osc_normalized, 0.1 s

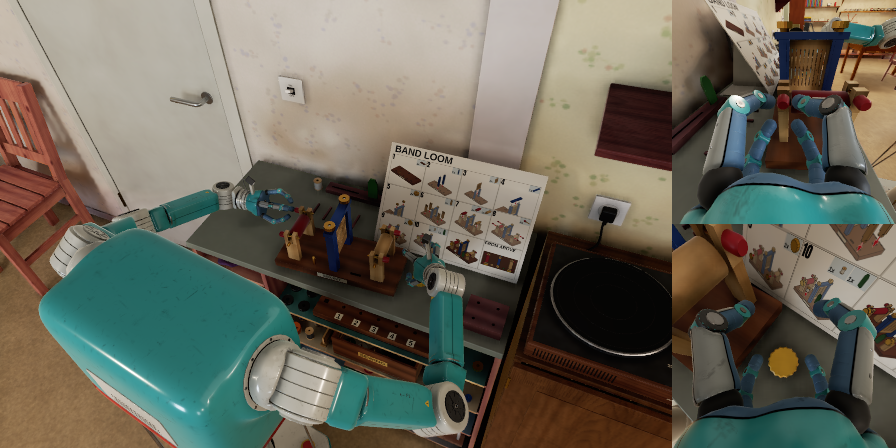R 592 -223 66, 60 57 -57, 21 -79 -58, 82, tips 0 -48 123, 48 0 123, 0 47 123, -47 0 123. L 551 183 117, 22 -97 -1, -69 -17 71, 30, tips 0 21 123, 22 0 123, 0 -22 123, -21 0 123. Base. Camera -213 -562 1125, 55 42 -72, 53 -84 -8

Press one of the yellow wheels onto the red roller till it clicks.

[-0.006, 0.000, -0.039, -0.002, 0.011, 0.007, -0.31, 0.000, 0.000, 0.000, 0.000, 0.000, 0.000, 0.000, 0.000, 0.000, 0.000, 0.000, 0.000, 0.000, 0.000, 0.000, 0.000, 0.000, 0.000, 0.53, 0.000, 0.000, 0.000, 0.000, 0.000, 0.000, 0.000, 0.000, 0.000, 0.000, 0.000, 0.000, 0.000, 0.000, 0.000]
